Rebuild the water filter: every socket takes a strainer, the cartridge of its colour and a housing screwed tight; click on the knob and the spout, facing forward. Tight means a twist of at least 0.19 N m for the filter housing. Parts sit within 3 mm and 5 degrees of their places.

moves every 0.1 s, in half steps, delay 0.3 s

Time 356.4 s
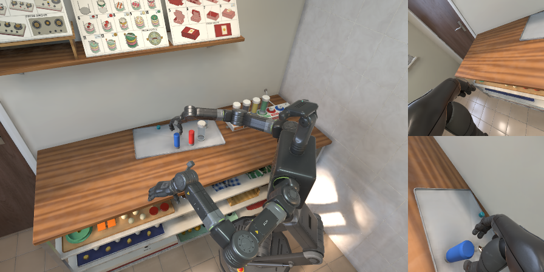C542 R466772558500600500422500563052t515513624i523580625m506580625r490540566l478539559e563734552 L468737407500600500595500470096t515512623i521394624m504394625r487393622l472396602e539703338

R503530503
R503530503
R503528503
R504524501
R503512503
hold
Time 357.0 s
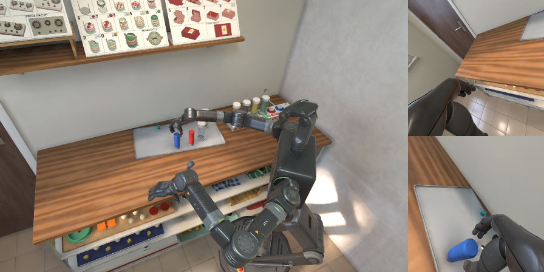C542 R466777558501600500422501563052t515513624i523580625m506580625r490540566l478539559e564736552 L468737407500600500595500470096t515512623i521394624m504394625r487393622l472396602e539703338

hold
R502498500
hold
Rt500505500i500495500m500495500
hold
Rt500505500i500495500m500495500
Rt500504500i500495500m500495500
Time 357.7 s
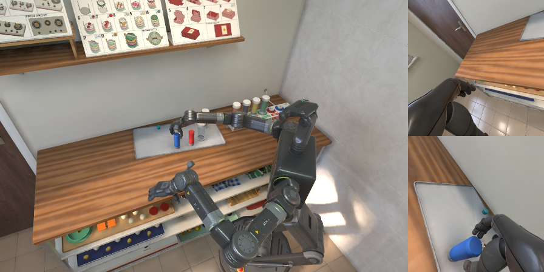C542 R466780558501600500422501563052t515513624i523580625m506580625r490540566l478539559e564738552 L468737407500600500595500470096t515512623i521394624m504394625r487393622l472396602e539703338

Rt500504500i500495500m500495500
Rt500504500i500495500m500495500
Rt500505500i500495500m500495500
Rt500499500i501500500m500495500
Rt500504499i500498499m500499499
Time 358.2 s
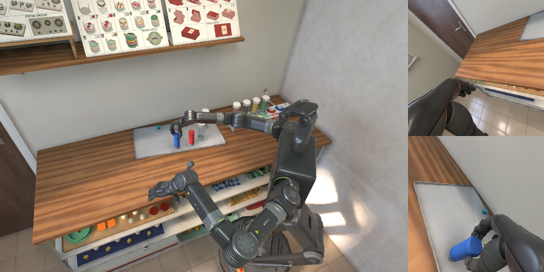C542 R466780558501600500422500563037t515520625i523571625m506571625r490540566l478539559e564738552 L468737407500600500595500470096t515512623i521394624m504394625r487393622l472396602e539703338

Rt501513497i499494498m500496498r500500498l501501499
Rt501518496i499492498m500495497r500500497l501501497
Rm500494498r500500497
R504484501r500500497l501500498
R504462501t502515497m499494498r500500497l501500498
R504428501l500500498e496464507
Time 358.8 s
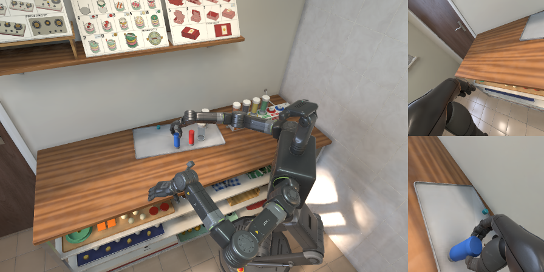C542 R466780558501600500422501563033t515522624i524570625m506568625r490540564l479540558e564738552 L468738407500600500595500470096t515512623i521394624m504394625r487393622l472396602e539703338

R506398501r500500497l500500498e494448509
R521376505t502517496i499491498m500493498l500500498e504444519
R547372511500502500500t502519496i499490498m500492498r500501497l500501498e521450533
R568370515t502521494i498489497m500491497l500501498e533452544
R576370517500504500500t502521495e537450543
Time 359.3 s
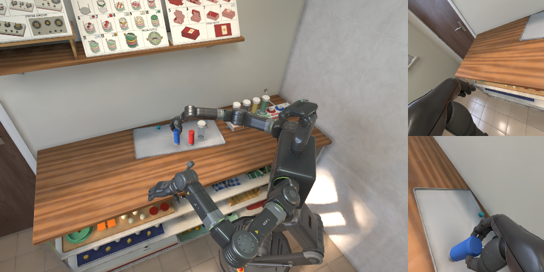C542 R466769558500600500422500563032t515522624i524570625m506568625r490540560l479540554e564732553 L468738407500600500595500470096t515512623i521394624m504394625r487393622l472396602e539703338

R588386520498504500500r500501499l500501499
R605410526498506500500
R626436533498506498500
R635452539500506498500r499501499
R640464542500506498500
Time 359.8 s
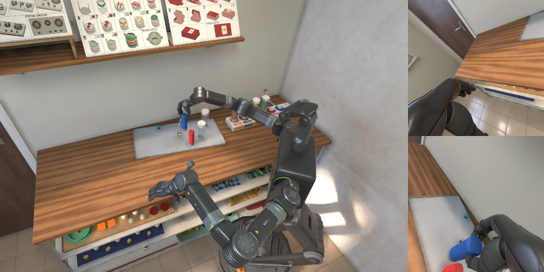C542 R481738561499600500424500565031t515523624i524570625m506568625r490541557l478541552e571720563 L468737407500600500595500470096t515512623i521394624m504394625r487393622l472396602e539703338

R641476546498506500500
R641486548498506498500e622502550
R638488550498508498500
R638488554498508498500
R637488556498506500500
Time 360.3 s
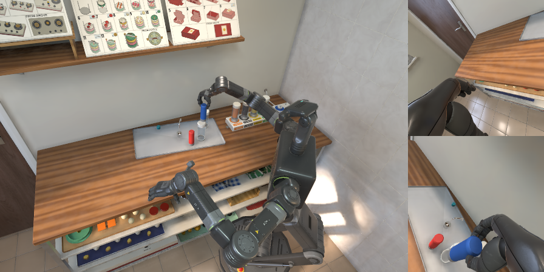C542 R513727571499600500427499568031t515523624i523570625m506568625r490542556l478542551e594720578 L468737407500600500595500470096t515512623i521394624m504394625r487393622l472396602e539703338

R634488559498506500500
R636488561500508498500
R631486565500508498500
R631486566500506498500
R628486570500506500500
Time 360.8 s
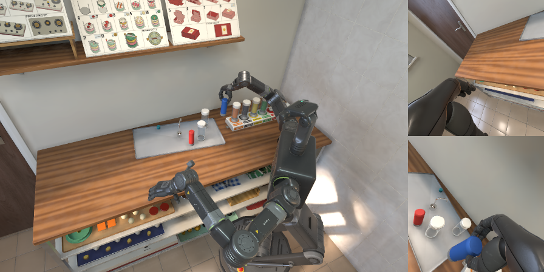C542 R546724585499600500431500573031t515523624i523570625m506568625r490542556l478542551e627719586 L468737407500600500595500470096t515512623i521394624m504394625r487393622l472396602e539704338

R625486573500508500500t501520494
R624486577500508500500e606482448
R622486579500508500500e585492452
R619486582500506500500
R614488583500506498500
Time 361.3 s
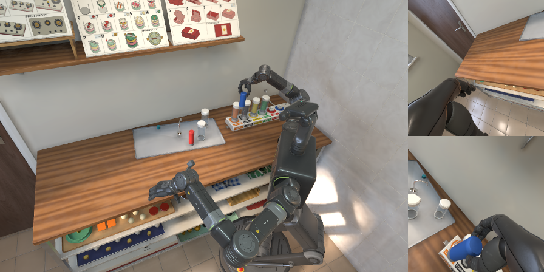C542 R578722602500600500436500577031t515523624i523570625m506568625r490542556l478542551e661713578 L468737407500600500595500470096t515512623i521394624m504394625r487393622l472396602e539704338

R614488587500508498500
R611488589500508500500
R611488591500508500500
R608488594502506500500
R605490598502506498500
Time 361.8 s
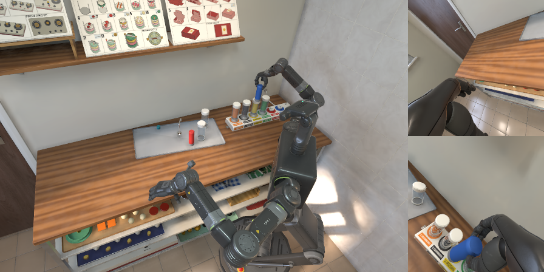C542 R607719623500600500440500580031t515523624i523570625m506568625r490542556l478542551e678712568 L468737407500600500595500470096t515512623i521394624m504394625r487393622l472396602e539703338

R601494599502508498500
R590518590500508498500
R572554574
R549590554
R527616533502502498500
